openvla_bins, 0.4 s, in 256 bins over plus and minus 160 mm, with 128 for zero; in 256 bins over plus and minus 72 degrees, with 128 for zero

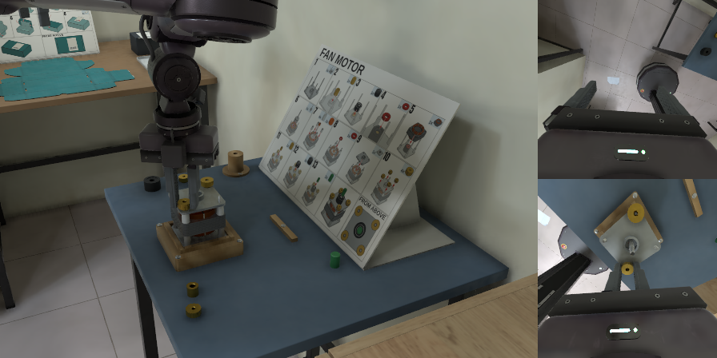R -135 33 883, 0 89 46, 99 5 -10, 21. L -515 -357 1214, 0 89 45, 66 34 -67, 110. Base. Camera 546, 0 -89 -46

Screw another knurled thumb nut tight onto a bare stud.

127 128 128 128 192 161 83 128 128 128 128 128 128 255 128 128 128
